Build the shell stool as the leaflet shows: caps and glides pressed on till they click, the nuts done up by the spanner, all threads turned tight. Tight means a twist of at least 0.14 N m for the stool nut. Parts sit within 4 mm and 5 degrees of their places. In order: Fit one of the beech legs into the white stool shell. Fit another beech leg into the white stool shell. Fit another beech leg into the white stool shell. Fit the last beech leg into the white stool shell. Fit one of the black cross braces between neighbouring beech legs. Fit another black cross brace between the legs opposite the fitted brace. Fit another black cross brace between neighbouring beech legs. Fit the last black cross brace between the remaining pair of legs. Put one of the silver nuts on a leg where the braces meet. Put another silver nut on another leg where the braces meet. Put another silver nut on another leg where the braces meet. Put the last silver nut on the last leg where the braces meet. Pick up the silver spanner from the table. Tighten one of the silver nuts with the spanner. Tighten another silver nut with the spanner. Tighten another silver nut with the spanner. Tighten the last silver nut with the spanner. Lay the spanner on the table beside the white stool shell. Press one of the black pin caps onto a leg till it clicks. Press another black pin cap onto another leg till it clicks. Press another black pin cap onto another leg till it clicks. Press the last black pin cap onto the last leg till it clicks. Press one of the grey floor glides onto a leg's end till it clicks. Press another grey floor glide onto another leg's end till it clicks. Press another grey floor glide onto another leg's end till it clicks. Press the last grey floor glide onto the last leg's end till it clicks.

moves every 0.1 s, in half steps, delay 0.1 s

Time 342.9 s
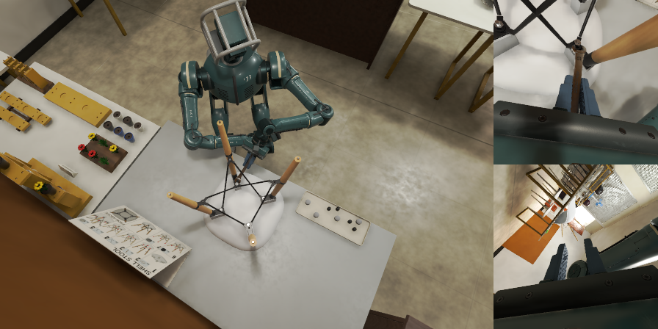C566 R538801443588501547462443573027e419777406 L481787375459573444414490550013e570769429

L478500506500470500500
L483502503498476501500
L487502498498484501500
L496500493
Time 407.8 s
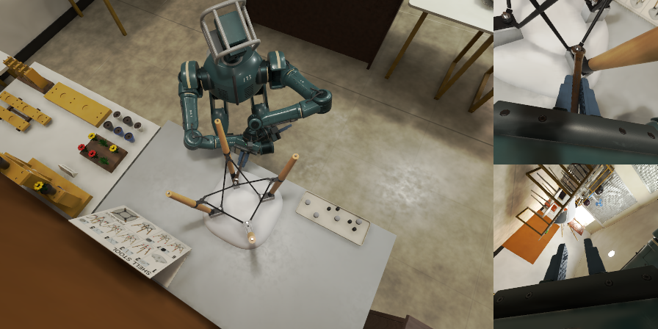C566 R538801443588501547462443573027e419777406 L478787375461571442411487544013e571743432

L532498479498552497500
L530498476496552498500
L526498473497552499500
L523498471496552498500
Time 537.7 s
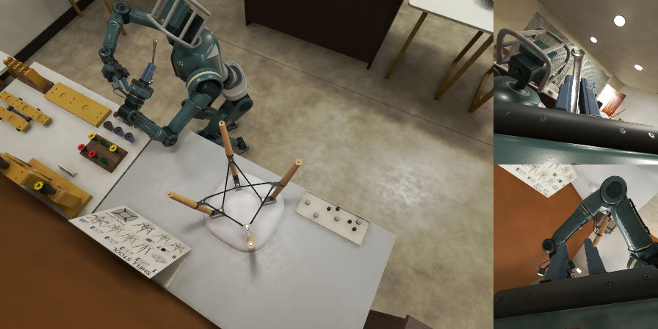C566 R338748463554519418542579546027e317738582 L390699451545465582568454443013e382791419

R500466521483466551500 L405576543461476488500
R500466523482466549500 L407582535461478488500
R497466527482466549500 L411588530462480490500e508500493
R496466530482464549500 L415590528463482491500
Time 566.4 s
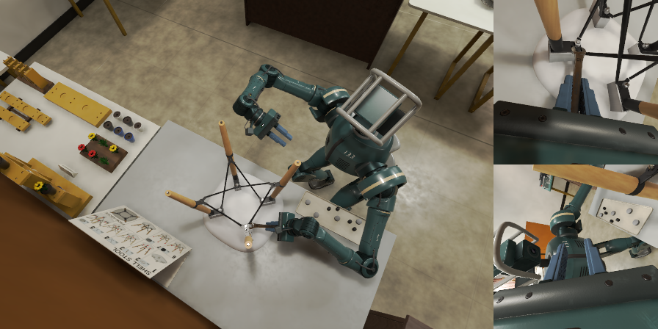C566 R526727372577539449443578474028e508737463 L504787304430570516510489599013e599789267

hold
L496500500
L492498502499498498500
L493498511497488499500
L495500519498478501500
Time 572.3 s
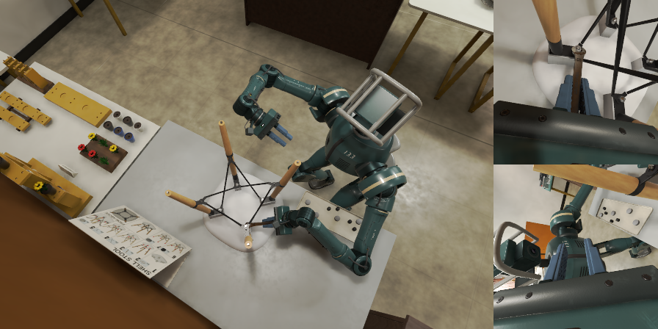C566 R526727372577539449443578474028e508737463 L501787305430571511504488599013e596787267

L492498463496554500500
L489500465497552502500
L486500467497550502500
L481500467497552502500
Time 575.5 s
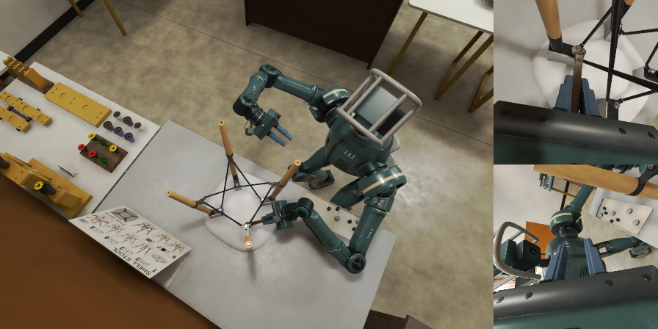C566 R526727372577539449443578474028e508738463 L501787308429571499488489599013e590787269

L501498462500550500500
L499500462498552501500
L493500460498554501500
L487498461497556499500
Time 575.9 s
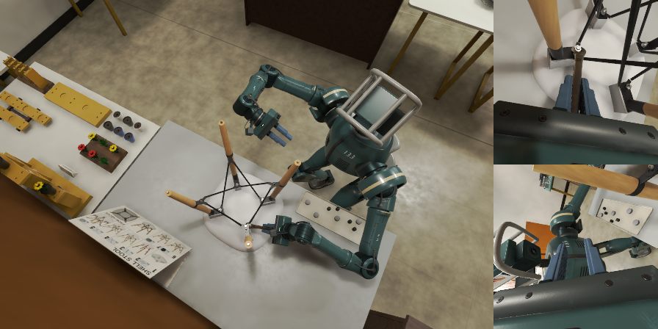C566 R526727372577539449443578474028e508738463 L500787300435571529529488595013e598785266

L485498465496554500500
L481500467495552503500
L479500471497550502500
L481502474498544501500
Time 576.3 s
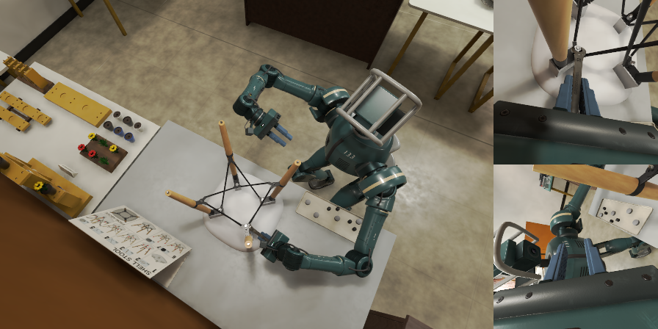C566 R526727372577539449443578474028e508738463 L496786293454572552566488574013e588782269

L495502482499526503500
L511502491498502504500
L525500507498474501500
L530498524500452500500
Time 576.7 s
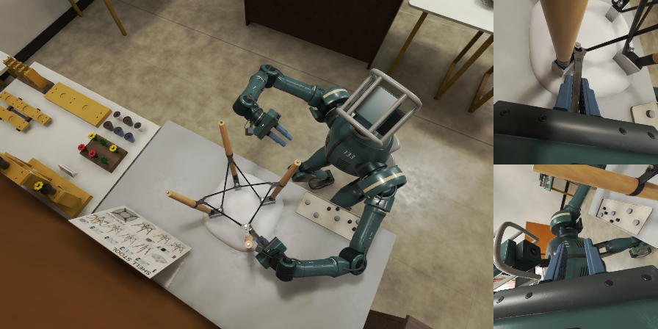C566 R526727372577539449443578474028e508738463 L498787291454572553568490573013e589782268

L530498540500436500500
L524496551500428500500e552510486
L515500551503432501500
L506502543503444501500
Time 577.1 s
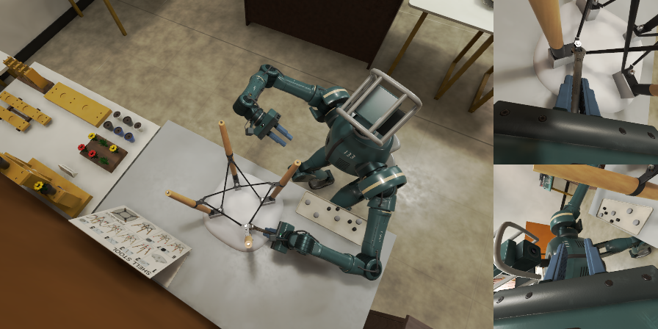C566 R526727372577539450443578474028e508738463 L503786301434571524524490596013e601784265

L502502524503468501500
L500500507
hold
hold
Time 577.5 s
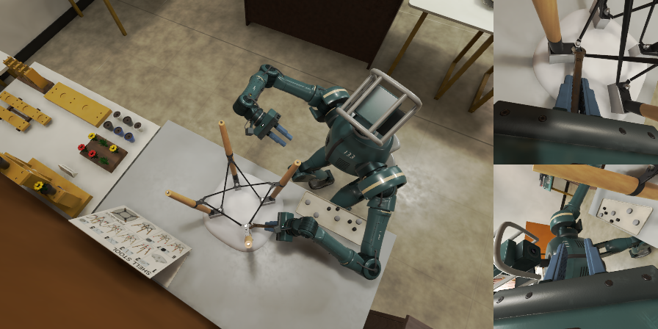C566 R526727372577539450443578474028e508738463 L503787304431570515511489599013e600785265

L500500516499484498500
L497500527499470498500
L495498531499464498500
L495500528500466500500
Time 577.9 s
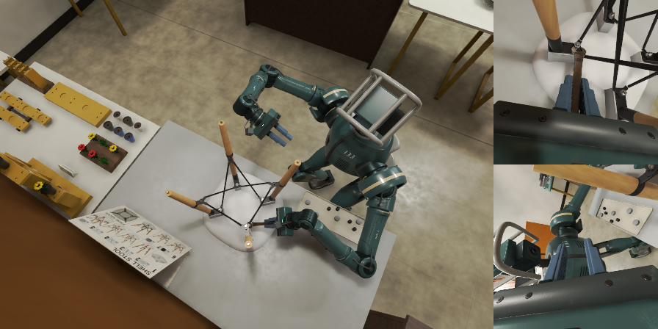C566 R526727372577539449443578474028e508738463 L503787308430571502492489599013e593785268

L492500523500470500500
L491502517501476502500
L492502509501484502500
L494500501
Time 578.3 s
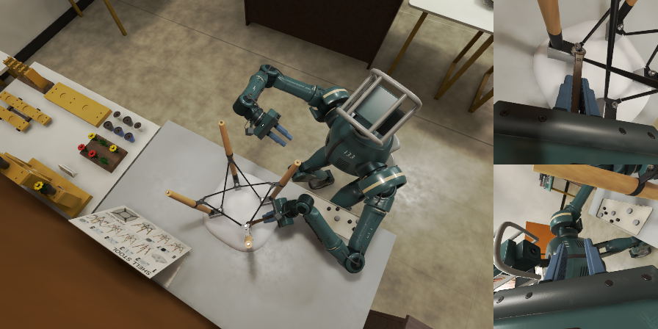C566 R526727372577539449443578474028e508738463 L501787312430570488472489596013e585786272

L495498491502508499500
L499498482502520499500
L505500472500536500500
L505498465500548500500
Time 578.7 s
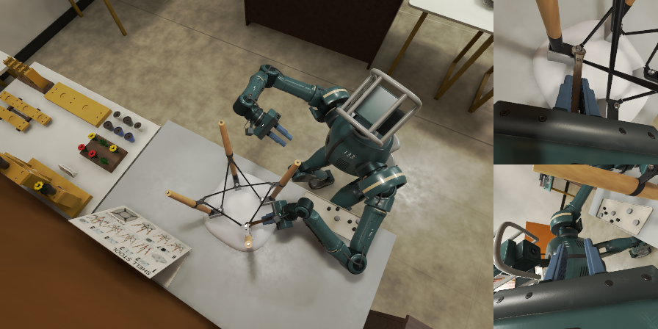C566 R526727372577539449443578474028e508738463 L501787308429571499488489599013e591785269

L500498461500552500500
L497498463498552501500
L492498463498552501500
L488498463498554501500
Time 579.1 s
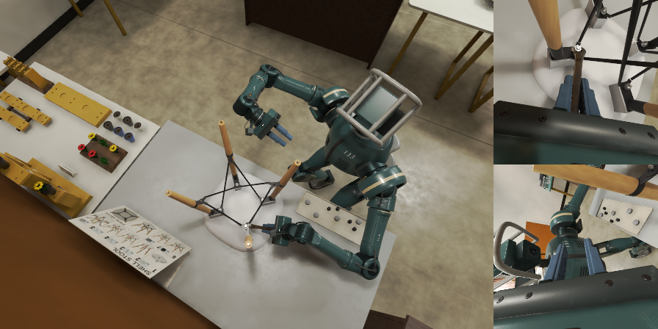C566 R526727372577539449443578474028e508738463 L500787300436571529529487595013e599784265

L485500465497554502500
L481500467495552503500
L479500471495550503500
L481500474497546502500
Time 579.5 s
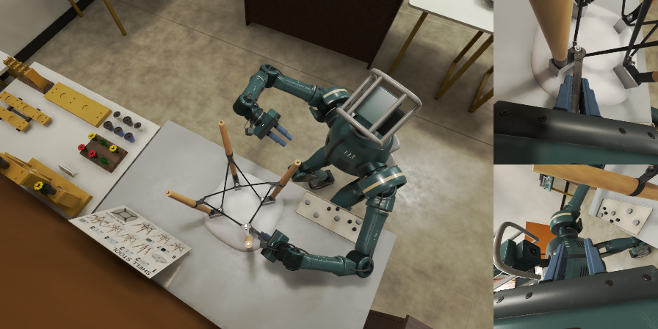C566 R526727372577539449443578474028e508738463 L496787293453572552566489575013e589782268

L495500482498526501500
L511500491498502501500
L525500507498474501500
L529500523500452500500
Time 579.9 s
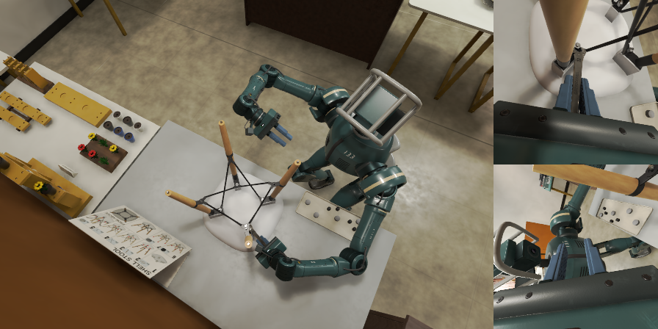C566 R526727372577539449443578474028e508738463 L498787291454572552568490573013e590781268

L533498541501436502500
L526498550501428502500
L514500549503434501500
L504502544503444501500e490508506
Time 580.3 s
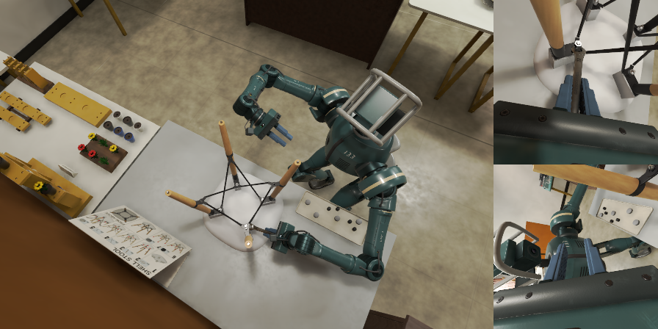C566 R526727372577539449443578474028e508738463 L503787301434571524525490596013e602782264

L501500525502468499500
L499500510502488499500
hold
hold
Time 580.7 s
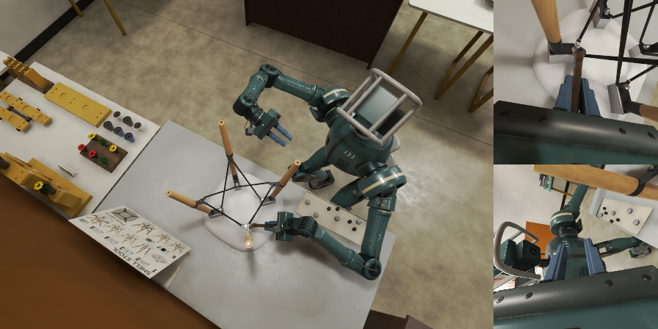C566 R526727372577539449443578474028e508737463 L503787304431571515510489599013e599784265

hold
hold
L501500497
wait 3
L501500513500484500500
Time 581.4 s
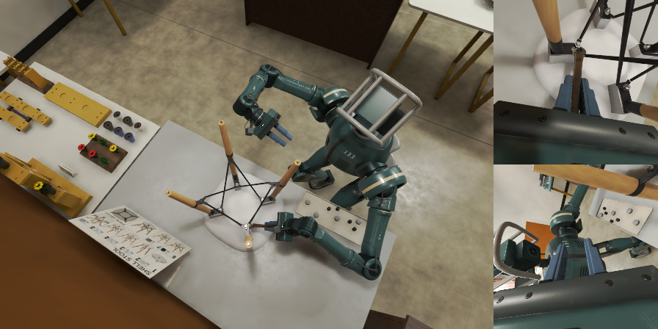C566 R526727372577539449443578474028e508737463 L503787304431571515510489599013e600784265

L500500528498470501500
L497500532498464501500
L495500528500464500500
L492500523500470500500
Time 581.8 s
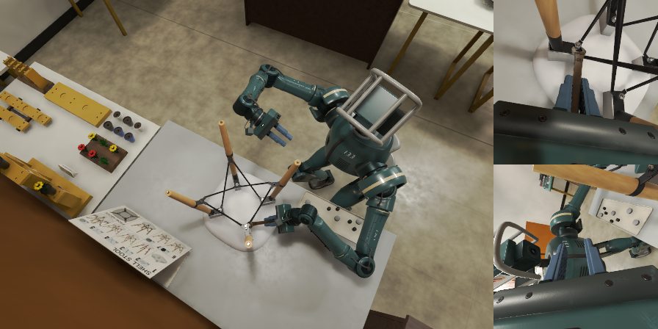C566 R526727372577539449443578474028e508737463 L503787310429570497485489598013e591785268

L491500517500474500500
L492500509500484500500
L493500500500494500500
L497498490500508500500
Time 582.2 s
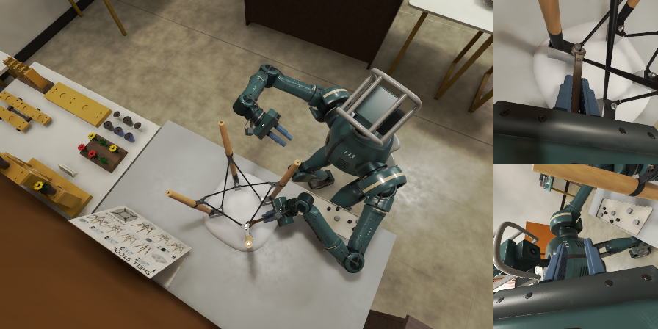C566 R526727372577539449443578474028e508737463 L501787312430570487472489595013e585785272

L499498482502520499500
L503498473502534499500
L504498463500546500500
L502498460498552501500
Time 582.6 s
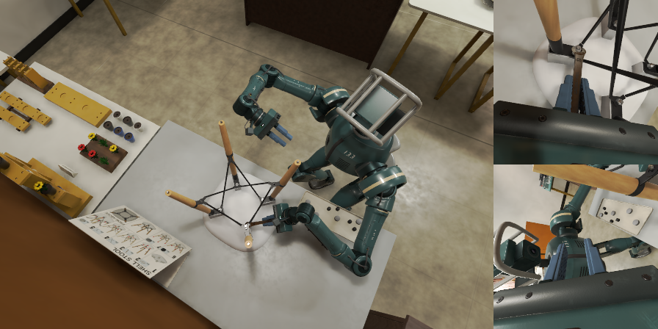C566 R526727372577539449443578474028e508737463 L501787306430571507498488599013e595784267

L498498460498552501500
L493498460498554501500
L488500463497554502500
L485500465497554502500
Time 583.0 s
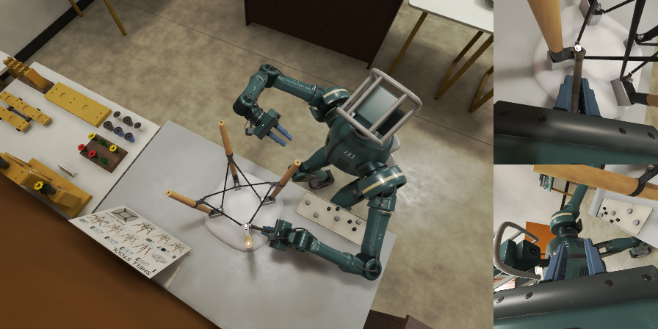C566 R526727372577539449443578474028e508737463 L500787298439571536540488591013e598783265

L481500467497552502500
L478502469497550502500
L481502474497546502500
L495500482497526502500
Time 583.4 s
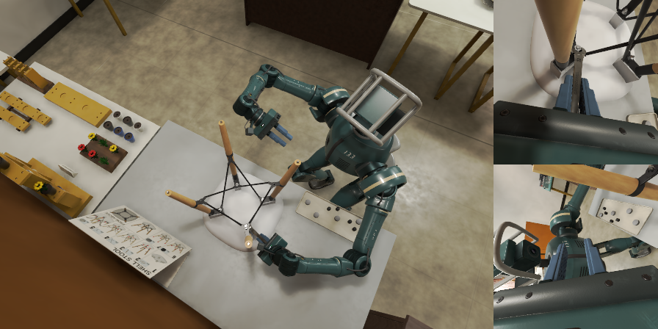C566 R526727372577539449443578474028e508737463 L496787291458571556572489568013e586780269

L510500490498502501500
L525500507498474501500
L530500524500450500500
L530496540500436500500
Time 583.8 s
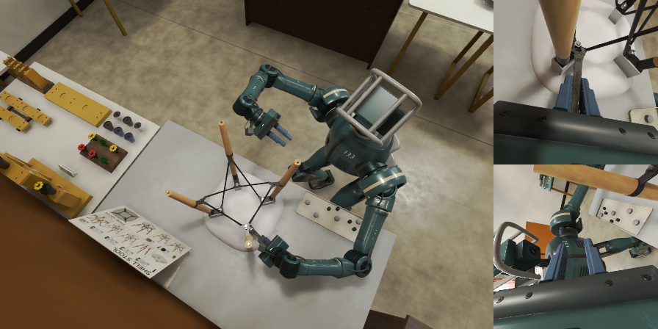C566 R526727372577539450443578474028e508737463 L500787293449572548560490579013e595781266

L524496551500428500500
L515502551501432502500
L506504543503444501500
L501500525502468499500
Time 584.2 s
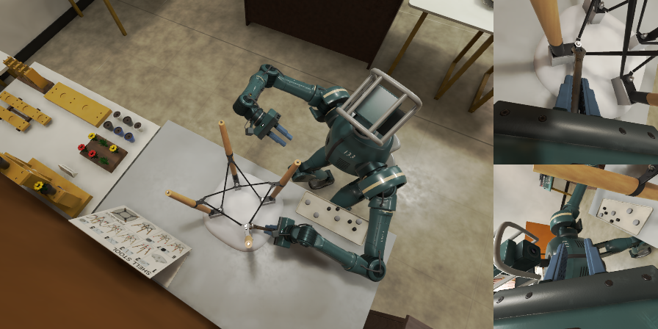C566 R526727372577539450443578474028e508737463 L503787303432571518516490598013e601781264

hold
L500500500502498499500
hold
hold
